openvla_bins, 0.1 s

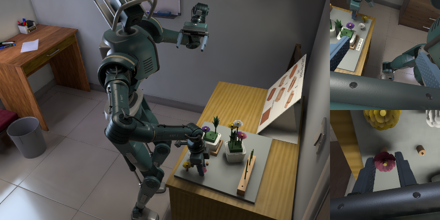R 158 252 1228, 24 79 56, 25 -61 75, 33. L 118 -298 1361, -29 92 -27, -93 -20 32, 110. Base. Camera 1026, -6 -78 -62

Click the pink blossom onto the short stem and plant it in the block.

129 122 123 128 128 128 71 128 128 128 128 128 128 255 128 128 128
